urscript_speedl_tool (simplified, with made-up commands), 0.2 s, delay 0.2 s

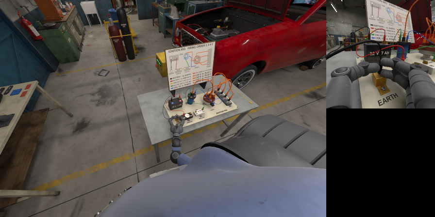R 126 839 565, 9 1 100, 100 -1 -9, 2, tips 0 -14 158, 15 9 160, -15 11 160. Base. Camera 1723, 0 79 62, 100 0 0

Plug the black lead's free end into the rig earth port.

speedl(in_tool([0.033, 0.001, 0.005, 0.00, 0.00, 0.00]), a=5)
rq_move(255)
set_thumb([0.000, -0.071, 0.037])
set_index([0.000, 0.070, 0.027])
set_middle([0.000, 0.068, 0.027])
set_base([0.000, 0.000, 0.00])
